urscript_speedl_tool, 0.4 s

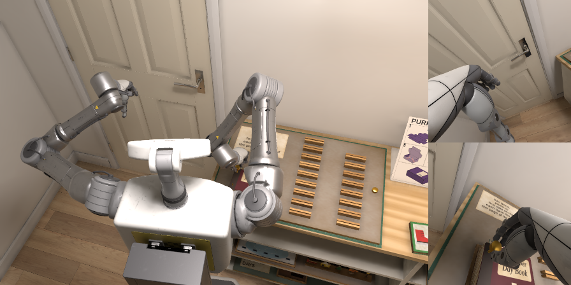R 12 1408 995, 0 100 -1, 53 0 85, 18, tips 16 34 134, 26 69 135, 7 67 135, -11 46 61. L -413 1127 1128, 0 100 0, -15 0 -99, 104, tips 9 10 133, 25 -112 135, 7 -113 135, -11 -113 131. Base. Camera 1523, -5 78 63, 100 6 0

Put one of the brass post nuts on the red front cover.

speedl(in_tool([0.000, -0.001, 0.018, 0.00, 0.02, -1.27]), a=5) # right
rq_move(248) # right
set_thumb([-0.002, 0.000, 0.001]) # right
set_index([0.000, 0.000, 0.000]) # right
set_middle([0.000, 0.000, 0.000]) # right
set_ring([0.000, 0.000, 0.000]) # right
speedl(in_tool([0.002, 0.000, 0.000, 0.00, 0.00, 0.00]), a=5) # left
rq_move(0) # left
set_thumb([0.000, 0.000, 0.000]) # left
set_index([0.000, 0.000, 0.000]) # left
set_middle([0.000, 0.000, 0.000]) # left
set_ring([0.000, 0.000, 0.000]) # left
set_base([0.000, 0.000, 0.000])
